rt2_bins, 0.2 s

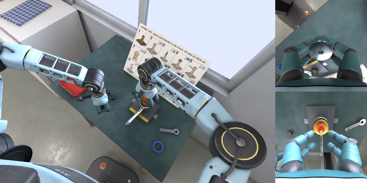R 490 -22 152, 0 0 -100, -21 -98 0, 35, tips 18 -26 131, 19 26 131, -19 26 131, -19 -25 131. L 395 156 93, -1 0 -100, 73 68 -1, 39, tips 20 27 130, 19 -28 131, -19 -26 131, -19 25 130. Base. Camera 193 -96 757, 46 17 -87, 43 -90 5

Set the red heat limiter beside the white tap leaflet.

0 128 128 128 128 128 128 175 128 128 128 128 128 128 128 128 128 128 128 128 128 128 113 128 128 128 200 128 128 128 128 128 128 128 128 128 128 128 128 128 128 128
